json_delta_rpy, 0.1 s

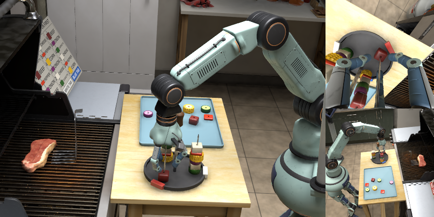R 378 387 1019, -1 -4 -100, 96 29 -2, 48, tips 0 -31 146, 28 16 146, -28 16 146. Base. Camera 18 1499 1832, 28 -83 -47, -94 -35 6

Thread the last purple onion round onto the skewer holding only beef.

{"arm": {"position": {"x": 0.0, "y": 0.0, "z": 4.0}, "grip": 0.33, "index": {"index_x": -1.8, "index_y": -0.1, "index_z": 0.3}, "middle": {"middle_x": 1.6, "middle_y": -1.0, "middle_z": 0.0}}}
